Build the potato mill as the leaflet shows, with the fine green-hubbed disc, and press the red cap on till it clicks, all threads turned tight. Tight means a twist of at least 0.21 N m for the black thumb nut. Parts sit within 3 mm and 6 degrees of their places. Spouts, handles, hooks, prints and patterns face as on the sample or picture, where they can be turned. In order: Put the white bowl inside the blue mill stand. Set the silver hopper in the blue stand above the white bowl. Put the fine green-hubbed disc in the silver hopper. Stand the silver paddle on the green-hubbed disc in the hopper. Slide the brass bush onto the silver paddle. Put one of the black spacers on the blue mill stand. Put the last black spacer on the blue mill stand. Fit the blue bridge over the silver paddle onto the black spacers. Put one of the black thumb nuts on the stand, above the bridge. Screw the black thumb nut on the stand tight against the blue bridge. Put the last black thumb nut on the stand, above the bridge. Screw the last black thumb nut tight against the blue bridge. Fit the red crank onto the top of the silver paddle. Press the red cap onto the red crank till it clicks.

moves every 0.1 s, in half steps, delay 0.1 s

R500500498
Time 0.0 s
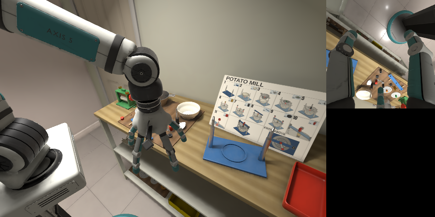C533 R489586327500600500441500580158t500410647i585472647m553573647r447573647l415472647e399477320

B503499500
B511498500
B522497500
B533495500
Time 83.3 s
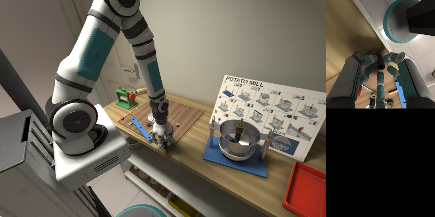C533 R489651392500600499419500559036t500475646i524492647m515521647r484521647l475492646e471488376

hold
R498500498
hold
Rt500503500i496501500m498497500r502497500l503501500
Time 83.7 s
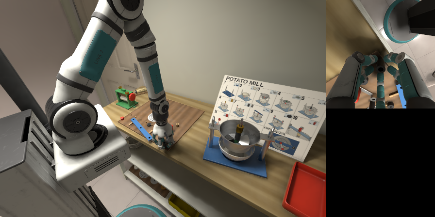C533 R489652392500600500419500559036t500475646i524492647m515521647r484521647l475492646e473490377

Rt500507500i493503500m496494500r504494500l506502500
Rt500510500i495502500m494492500r506492500l509503500
Rt500505500i494502500m497496500r504496500l504502500
Rt500504500i495502500m497496500r504495500l505502500
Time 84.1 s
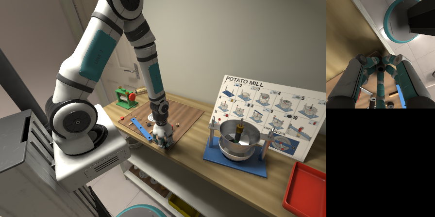C533 R489652392500600500419500559022t500482647i519494647m511515647r488516647l481494647e473490377

Rt500502499i496501498m498497498r503497498l503501499
Rt500507496i491503494m493491494r506491494l509503495
Rt500512493i485505490m490486490r510486490l515505491
Rt500512493i485506490m490486490r510485489l516505490
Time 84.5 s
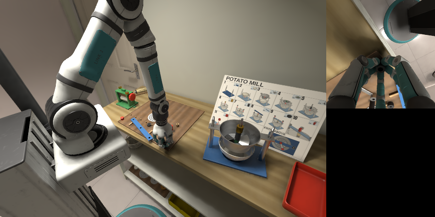C533 R489652392500600500419500559017t500484646i515495646m510513646r490514646l484495646e473490377

Rl515504491
Ri486505492
hold
Rt500509495i489505494m492489493r508488492l512503493
R500494496t500508496i492504495m494492494r506491494l509502495
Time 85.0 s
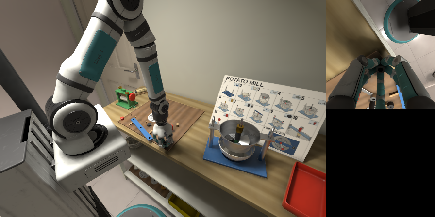C533 R489652392500600500419500559016t500484646i515494645m509512646r490513646l485495645e473490377

R500484496
R500462496
R502438496502502500500
R513418493502506500500
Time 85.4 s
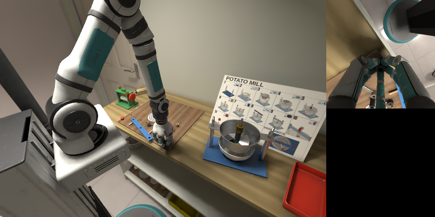C533 R489648392500600500419500559017t500484646i515495645m509513645r490514646l485495645e470487375

R527406489500508500500t500509495i491504495m493491494r507489493l510503494
R544406485500508500500t500510494i489505494m492489493r508488492l512503493
R558412483500510500500t500511494i488505493m491488492r509486491l514504492
R571420482500512500500t500512493i487506492m491487491r510486490l515504491
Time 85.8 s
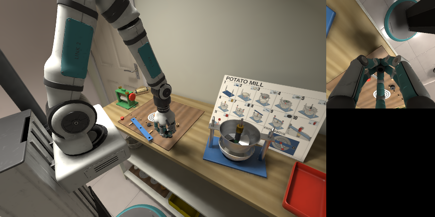C533 R495629390500600501422500563016t500484646i515495645m509513645r490513646l485495645e458476361

R577426479498512502500
R581434477498512502500
R587440476500510500500
R590446474500510498500
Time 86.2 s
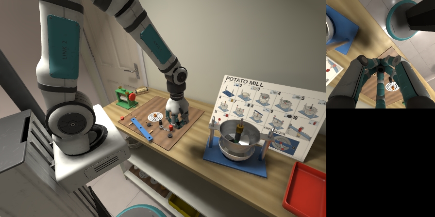C533 R511613386499600500428499570016t500484646i515495645m509513645r490513646l485495645e455472353

R592450474498512500500t500508496i493504496m494491495r506490494l509502495
R594454475498512500500t500509495i491504495m493490494r507488493l511502494
R596458475500512498500t500508496i493504496m494491495r506490494l509502495
R596462473500512498500t500509495i491504495m494490494r507489493l510502494
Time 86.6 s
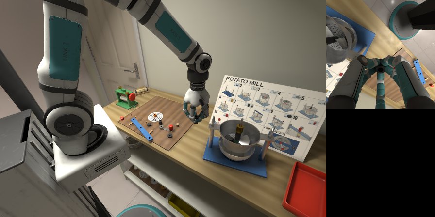C533 R532601381499600500435500576016t500484646i515495645m509513646r490513646l485495645e460474350

R598466471500512500500t500508496i492504496m494491494l509502495
R598468471500512500500
R600472473500514498500t500509495m494490494l510502495
R600476473500514498500t500508495m494491494r506490493l509502495
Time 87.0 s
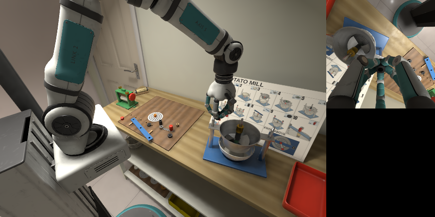C533 R554594375499600500442499581016t500484646i515495646m509513646r490513646l485495645e470479350

R600480471500512500500t500509495i491504495m494490494r507489493l510502495
R600484471500512500500t500510494i490505494m493489493r508488492l512502493
R602490472500514498500t500509495i491504495m494490494r507489493l510502494
R602496474500516498500l510502495
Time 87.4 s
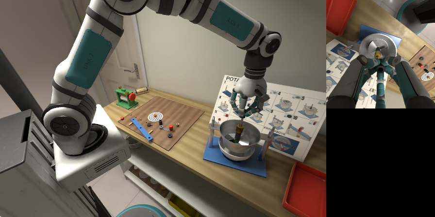C533 R577590369499600500450499587016t500484646i515495646m510513646r490513646l485495645e485488349

R600504473498516498500t500510495i490505494m492489493r508488492l511503494
R587518476498514498500t500512494i488505493m491488492r509486491l513503493
R565532481500514498500t500512493i487506492m491487491r509486490l514503492
R539534490500510498500
